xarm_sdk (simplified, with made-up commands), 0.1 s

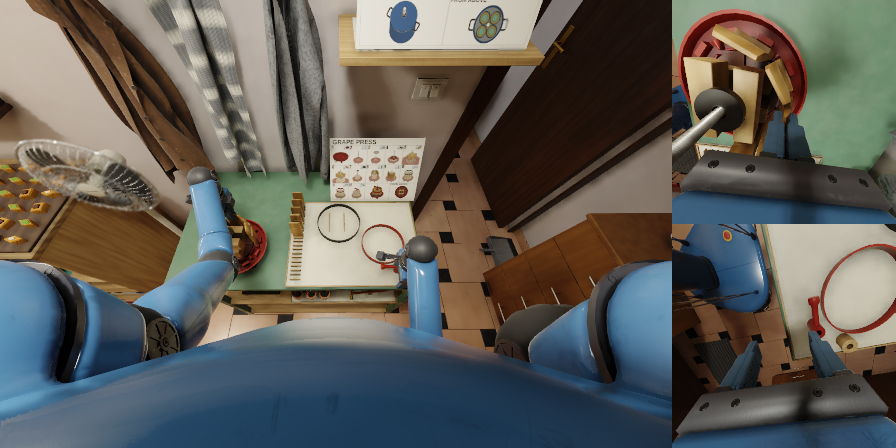R 321 -218 176, 0 0 -100, 100 -3 0, 67. L 566 422 168, 1 -1 -100, 100 -2 1, 8. Base. Head 0 61. Camera 96 0 936, 49 0 -87, 0 -100 0
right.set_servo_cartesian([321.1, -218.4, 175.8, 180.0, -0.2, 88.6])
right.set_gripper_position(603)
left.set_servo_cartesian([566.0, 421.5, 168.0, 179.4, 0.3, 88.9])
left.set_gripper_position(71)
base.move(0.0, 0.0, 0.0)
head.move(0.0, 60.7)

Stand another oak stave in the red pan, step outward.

right.set_servo_cartesian([321.0, -218.6, 175.8, 180.0, -0.2, 88.6])
left.set_servo_cartesian([566.2, 421.6, 167.8, 179.5, 0.3, 88.9])
left.set_gripper_position(170)
base.move(0.0, 0.1, 0.0)
